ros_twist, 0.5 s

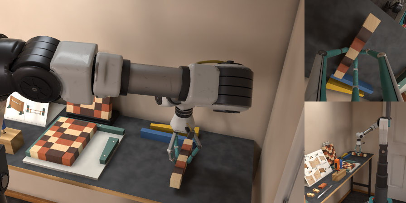R 364 -528 57, 0 0 -100, 23 97 0, 30, tips 0 -31 200, 13 10 200, -14 10 200. Base. Camera -566 -448 878, 85 2 -53, 4 -100 2

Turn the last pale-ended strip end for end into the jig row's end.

twist: {linear: {x: 0.036, y: 0.163, z: 0.042}, angular: {x: -0.01, y: 0.00, z: -1.62}}
gripper: {position: 0.016}
thumb: {thumb_x: 0.000, thumb_y: 0.000, thumb_z: 0.000}
index: {index_x: 0.000, index_y: 0.000, index_z: 0.000}
middle: {middle_x: 0.000, middle_y: 0.000, middle_z: 0.000}
cmd_vel: {linear: {x: 0.000, y: 0.000}, angular: {z: 0.000}}
